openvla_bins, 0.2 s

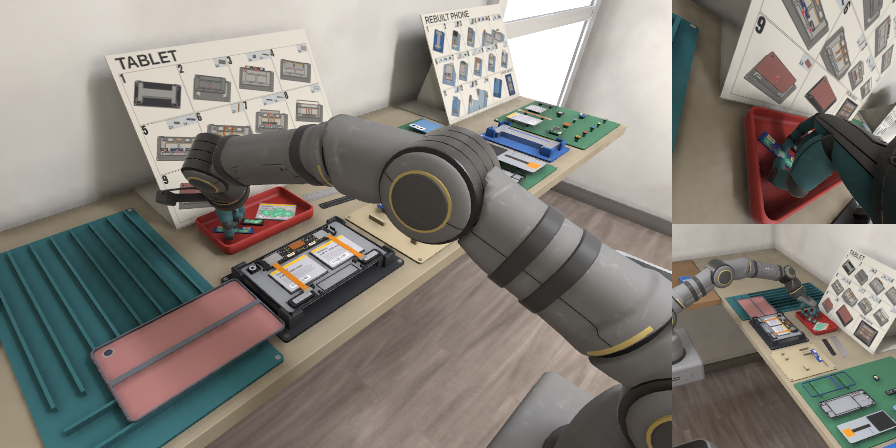R -179 15 758, -4 82 56, 3 -56 83, 5, tips 15 27 90, 15 51 91, 6 38 52. Base. Camera 1303, 4 -82 -57

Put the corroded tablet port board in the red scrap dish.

128 126 126 128 128 128 19 128 128 128 128 128 128 128 128 128 128 128 128
